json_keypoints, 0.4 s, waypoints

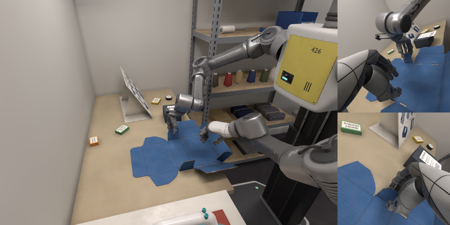R 577 -259 58, 6 19 -98, 13 -97 -19, 31, tips 15 27 134, 25 74 135, 6 75 135, -12 75 131. L 449 -29 154, 8 -29 -95, -72 65 -25, 27, tips 15 -29 134, 25 -72 136, 7 -73 136, -11 -72 131. Base. Camera 773 586 700, -17 -84 -51, -98 21 0
{"right": {"points": [569.9, -282.5, 175.8, 573.5, -234.3, 63.0, 580.0, -284.2, 53.5], "thumb": [14.7, 26.9, 134.0], "index": [24.7, 73.9, 134.9], "middle": [6.1, 74.6, 135.0], "ring": [-11.7, 74.9, 130.9]}, "left": {"points": [439.4, 5.1, 268.1, 432.0, -14.2, 147.6, 466.0, -44.6, 159.6], "thumb": [15.0, -29.1, 134.2], "index": [24.8, -72.2, 135.6], "middle": [6.6, -72.7, 135.7], "ring": [-11.5, -72.5, 131.5]}, "base": [0.0, 0.0, 0.000]}

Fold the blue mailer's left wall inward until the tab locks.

{"right": {"points": [570.4, -282.4, 175.5, 574.2, -238.2, 62.0, 579.9, -280.4, 54.0], "thumb": [15.7, 32.0, 134.0], "index": [24.7, 71.9, 134.9], "middle": [6.1, 70.6, 135.0], "ring": [-11.7, 70.9, 130.9]}, "left": {"points": [439.2, 5.0, 268.0, 432.0, -14.6, 147.6, 465.8, -44.4, 159.4], "thumb": [14.8, -28.9, 134.2], "index": [24.8, -71.9, 134.8], "middle": [6.3, -72.4, 135.3], "ring": [-11.5, -73.0, 131.5]}}
